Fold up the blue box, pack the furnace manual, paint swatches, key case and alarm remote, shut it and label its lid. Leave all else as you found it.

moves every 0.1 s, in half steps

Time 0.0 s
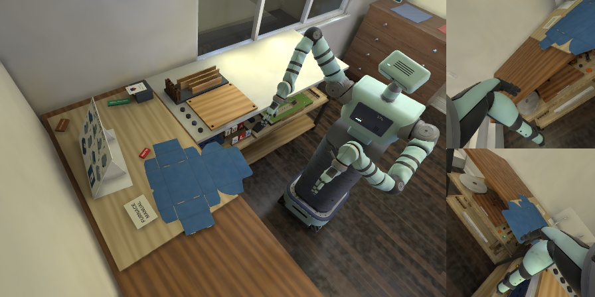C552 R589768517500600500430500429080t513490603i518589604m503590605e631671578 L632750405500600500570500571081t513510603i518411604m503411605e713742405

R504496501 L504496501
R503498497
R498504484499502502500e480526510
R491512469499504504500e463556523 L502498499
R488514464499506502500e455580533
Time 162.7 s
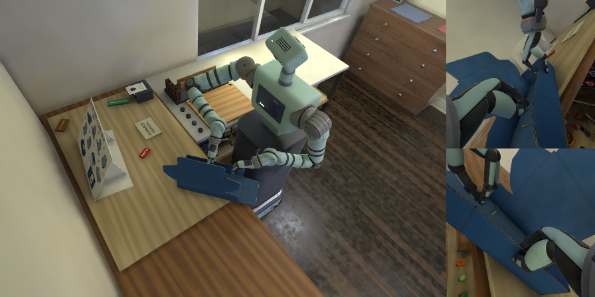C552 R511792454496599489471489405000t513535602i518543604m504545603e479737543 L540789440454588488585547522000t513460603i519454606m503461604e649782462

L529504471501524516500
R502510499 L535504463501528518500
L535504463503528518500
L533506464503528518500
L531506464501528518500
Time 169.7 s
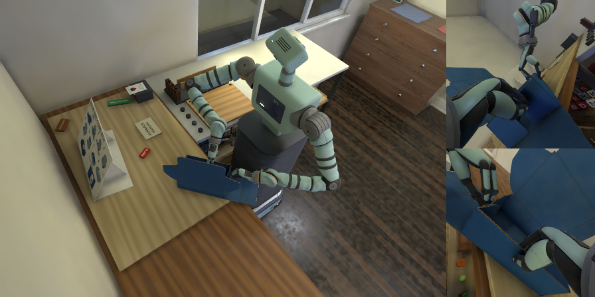C552 R511792454496599489471489405000t512535602i518543604m501545604e479737543 L541793435435575509575566490000t513461602i518454606m503461604e659767420

L588492479
L554492491501500502500
L518496499
hold
hold
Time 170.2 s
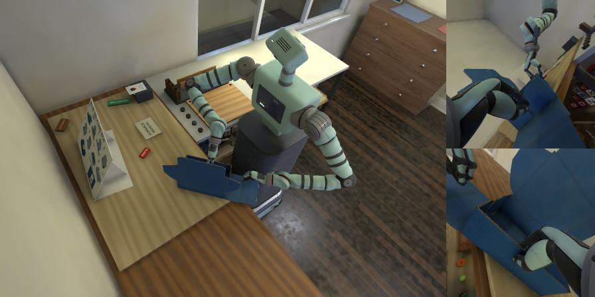C552 R511792454496599489471489405000t512535602i518543604m501545604e479737543 L553792432433574508574567491000t513461602i518454606m503461604e669757419

Rt506531480i498476485 L527504501500488508500
R499512502 L557510503498476515500
R499514504 L568512506497472520500
L566514506497472520500
R499516502 L564514505497472520500
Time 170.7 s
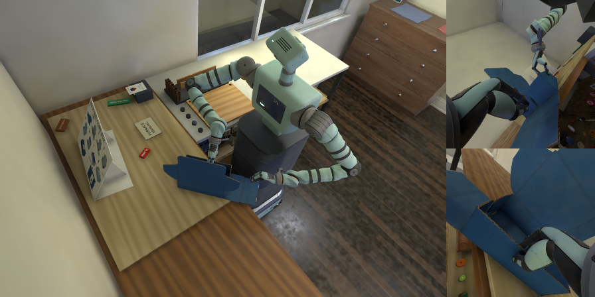C552 R511792454496599489471489405000t512535602i517543604m501545604e479738543 L567795432424565493565576503000t513461602i518454606m503461604e682757439

L563518503499474519500
R499516502 L561526501499474519500
L554538501497474520500
L534560501497482518500
L504576501498490513500
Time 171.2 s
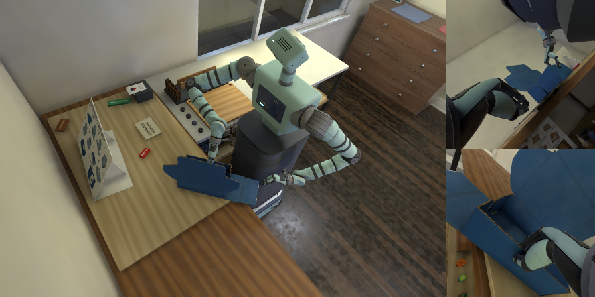C552 R511792454496599489471488405000t512535602i517543604m501545604e479738543 L582805432417550474548587514000t513461602i518454606m503461604e685757455

L460558499
L432526501499500502500t498501500
L452488501499502504500t498503500i500500499m500497501
L485454500498504507500t498507501i500498500m500494501
L494432502499510504500t498514501i501493500m500489501
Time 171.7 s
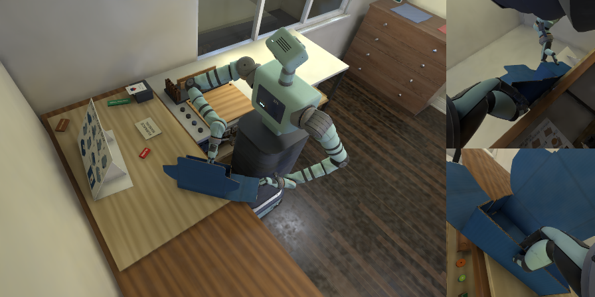C552 R511792454496599489471489405000t512535602i517543604m501545604e479738543 L572810432414544473542590513000t513461602i519454606m503460604e676766455

L488424501501516502500t498511501i500497500m500492501
L476424503500520500500t500511501i500493500m500488501
L464430504499522498500t501505501i499497500
L455438504501520496500t501507500i499493500m501487500
L450446506500516494500t501503500i500497500
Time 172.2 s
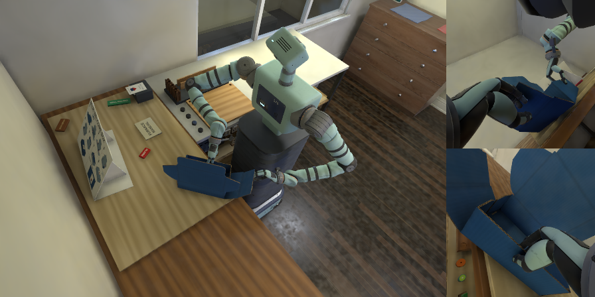C552 R511792454496599489471488405000t512535602i517543604m501545604e479738543 L566791434411544487544590506017t512476604i518446606m503446605e680761444

L445460511500514492500t500506500i500494500m501488499
L442472516502514491500t500503501i500497500m500492500
L442482514502514491500t500506501i500494500m500491500
L443490510499514490500
L448496508499514490500t501504500i500496500m500495500
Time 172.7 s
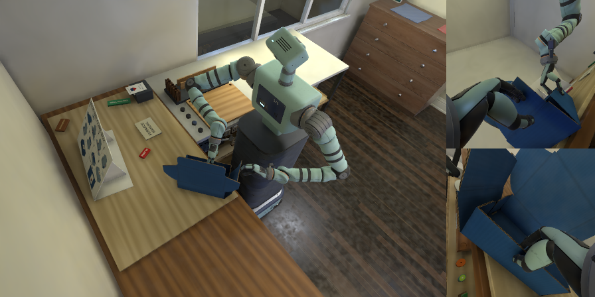C552 R511792454496599489471488405000t512535602i517543604m501545604e479738543 L550783437415552500552585500036t512484605i518438606m504431604e670767435

L456500506499516490500t501503500i499497500
L459500501500524492500t501504500i499495500
L457500496500530492500t500503500m499503501
L462504490498520484500i500495500m499504501
L465506487495506476500t500499500i500499500m500502501
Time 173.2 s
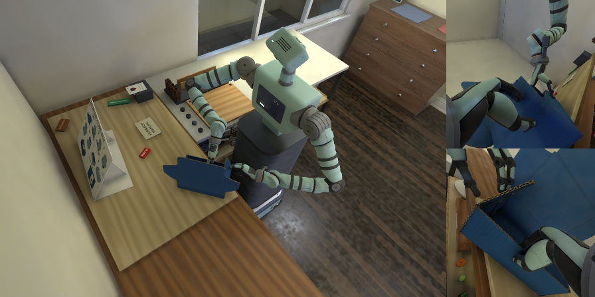C552 R511792454496599489471489405000t512535602i517543604m501545603e479738543 L539784438422560516559580488043t513488605i518434605m503431605e656764415

L467510485493500469500i500501500
L469514480492500465500t500493499i500505499m500501499
L478512479493500467500t501485497i500511498m500504499
L485508483494498473500t502477495i499516497m500508499e472498483
L490506486495498474500t500504501i500500501m500503501e475498486
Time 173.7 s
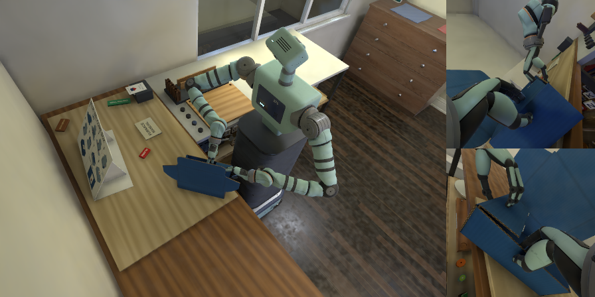C552 R511792454496599489471489405000t512535602i517543604m501545603e479738543 L533787433442581512579559483027t514477603i518439605m504436604e647763408

L490506486495500476500t499510502m500500501e472494483
L489504491496500485500t497513502i500494501e480496487
L495502495t498507500
Lt499501500
hold
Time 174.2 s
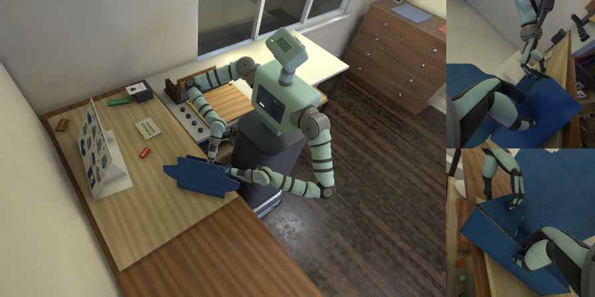C552 R511792454496599489471489405000t512535602i517543604m501545603e479738543 L532788431452587510585549482040t512487605i518434606m504435605e643761405

L498500501499500498500i500501500
L495502497497500490500m499502500
L490506494496500480500
L488508493495500474500
L490508494495500474500i500501500m500502500
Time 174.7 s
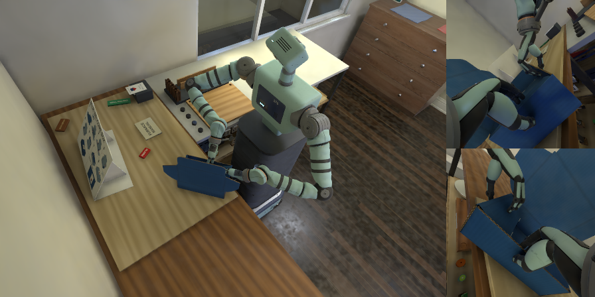C552 R511792454496599489471489405000t512535602i517543604m501545603e479738543 L530790430463593507591538480039t513486605i518435606m503435605e638760402

L493508496495500476500
L494510500496500478500i500502500
L496510501496500478500i500502499m500502500
L496510501496500478500t500497500m500501500
L496510501496500478500t501493499i500505500m500502500
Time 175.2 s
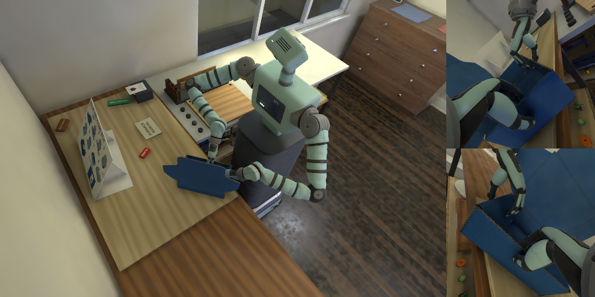C552 R511792454496599489471489405000t512535602i517543604m501545603e479738543 L530792429483598503596517479037t513486605i518437605m503436605e628757398

L498510501496500478500t501492499i500505500
L498510501496500478500t500493499i500505500m500503500
L498510501496500478500t500494499i500505499m500503499
L499508502495500474500t500494498i500505499m500503499
L501506502494502471500t500493498i500505499m500503499
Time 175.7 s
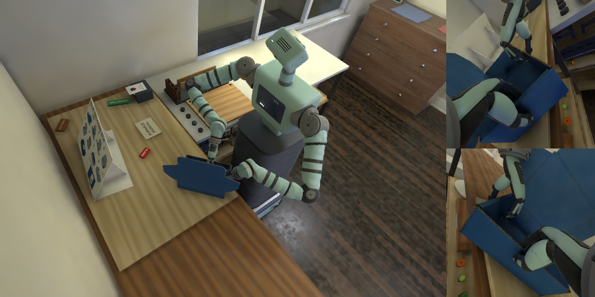C552 R511792454496599489471489405000t512535602i517543604m501545603e479738543 L530795429505600499598495479026t513479604i518442604m503440604e618754395

L500504500493502469500t501492499i500504500
L500504500494500471500i500504500m500502500
L504502501497500488500t501492499i499506499m500503500
L508500500500500506500t501491498i499507499
L512500497504500513500t501490497i500508498m500504499
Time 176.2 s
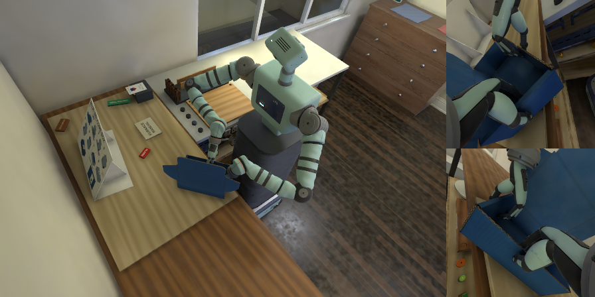C552 R511792454497599489471489405000t512535602i517543604m501545603e479738543 L531795429519598495596480479021t513476604i517443605m503441605e611751394

L513500496504500513500t501490497i500509498
L514500498502500514500t501490497i500511497m501505498
L512500499502500514500i499513497m501507498
L510500497503500510500i499514496
Lt501491497i499515495m500508497
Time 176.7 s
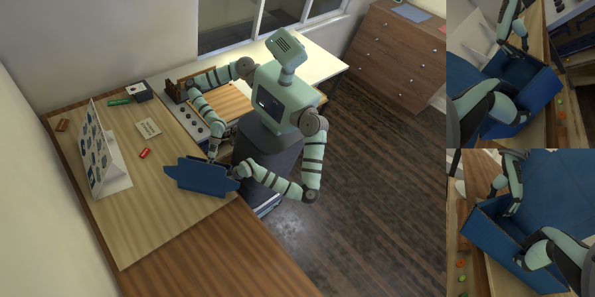C552 R511792454497599489471489405000t512535602i517543604m501545604e479738543 L532795429507600498597493479018t513472603i518441605m504440605e619753394

Li499517495m500509497
Lt501490497
Li500518495
Lt501488496m500510497
Li499519494m500510496
Lt501487495
Lt501486494i499520493m500511496
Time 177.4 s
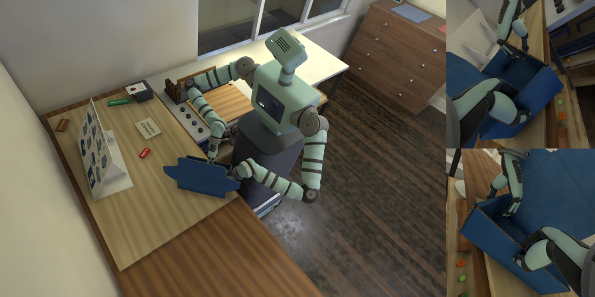C552 R511792454497599489471488405000t512535602i517543604m501546604e479738543 L532795429507600498597493479018t513471603i517441605m503441605e619753394

Lt501485494i500521493
Lt501484494
L508498498502500506500t501483493i498522492m500512495
L508496498501500512500
L508496498502500514500t501482492i498523491
